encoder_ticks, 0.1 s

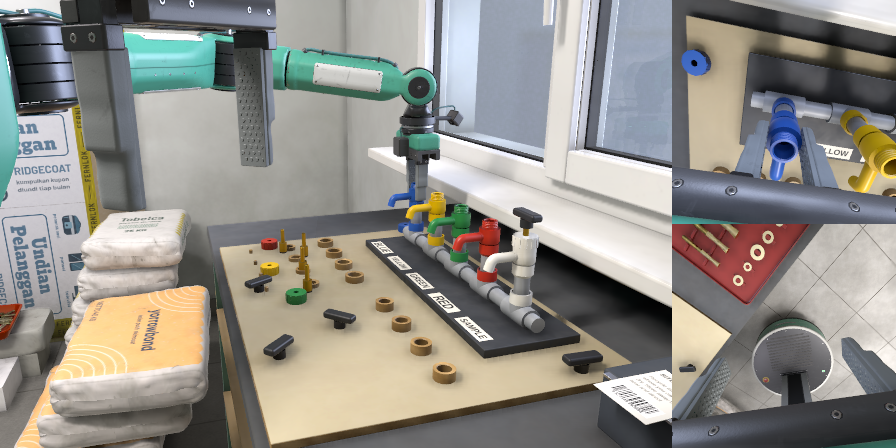R joints 107 23 -89 95 -74 96 -107, 554 -43 345, 0 0 -100, 0 -100 0, 110. L joints 94 89 -103 70 93 -81 21, 437 788 136, 1 1 -100, 65 -76 0, 30. Torso joints 636. Base. Camera 760 -306 403, -40 87 -28, 91 41 -2
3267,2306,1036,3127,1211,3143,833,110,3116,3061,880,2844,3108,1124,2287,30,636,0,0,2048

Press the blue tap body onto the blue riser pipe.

3268,2299,1036,3116,1212,3146,830,110,3097,3049,861,2826,3130,1146,2277,20,634,0,0,2048
